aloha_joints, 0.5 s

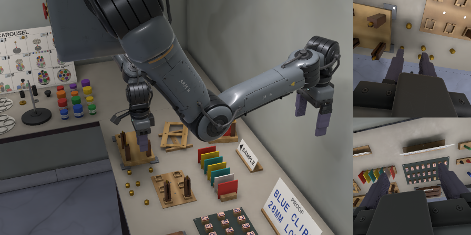R joints 24 -9 -10 79 -14 -105 27, 546 -97 368, 0 0 -100, 0 -100 0, 94. L joints -7 53 -62 104 -25 -50 92, 136 263 136, 0 0 -100, 0 -100 0, 32. Torso joints 752. Base. Camera -82 -958 1035, 23 81 -54, 96 -29 -3
[-0.125, 0.932, -1.075, 1.821, -0.428, -0.865, 1.606, 0.34, 0.416, -0.149, -0.177, 1.385, -0.248, -1.829, 0.463, 1.00, 0.752, 0.000, 0.000, 0.000]

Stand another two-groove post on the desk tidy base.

[-0.050, 0.632, -1.066, 1.739, -0.545, -1.085, 1.648, 0.34, 0.416, -0.149, -0.176, 1.386, -0.248, -1.829, 0.463, 1.00, 0.752, 0.000, 0.000, 0.000]
